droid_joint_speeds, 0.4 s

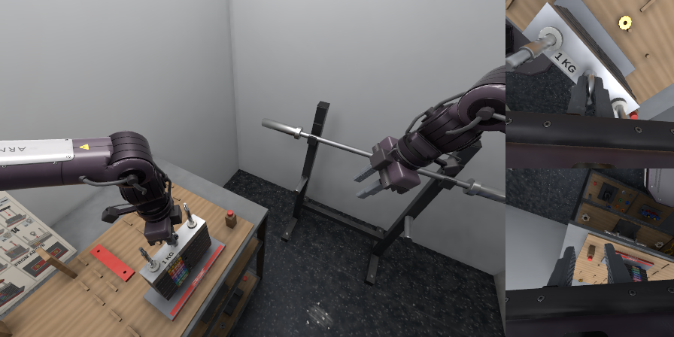R joints 120 77 -109 112 -75 18 48, 468 -297 357, 21 32 -92, -97 19 -15, 37. L joints 112 42 -123 114 -68 7 -103, 433 184 233, 0 1 -100, 99 14 0, 8. Torso joints 835. Base. Camera 137 -7 759, 71 -5 -70, -7 -100 0

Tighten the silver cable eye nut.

[0.00, 0.00, 0.00, 0.00, 0.00, 0.00, 0.00, 0.67, 0.13, -0.05, -0.17, 0.02, 0.15, 0.06, -1.67, 0.59, 0.002, 0.000, 0.000, 0.000]
